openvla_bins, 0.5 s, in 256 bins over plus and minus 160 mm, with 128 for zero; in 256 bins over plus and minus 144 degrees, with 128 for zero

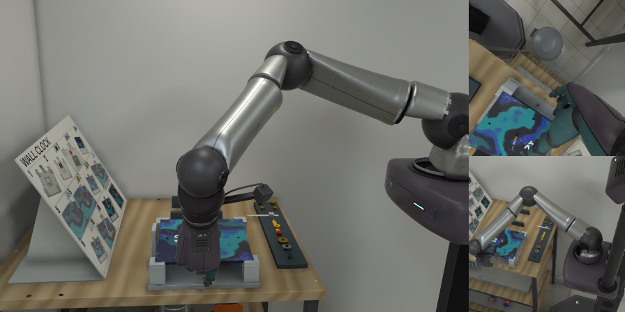R -54 186 832, -11 25 96, 3 97 -25, 71, tips 15 -11 123, 15 106 124, 6 44 78, -10 41 66, -21 39 59. Base. Camera 1352, 4 -96 -28

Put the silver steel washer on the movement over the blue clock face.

141 115 137 138 116 116 125 129 141 128 128 111 123 128 128 127 128 128 128 128 128 128 128 128 128
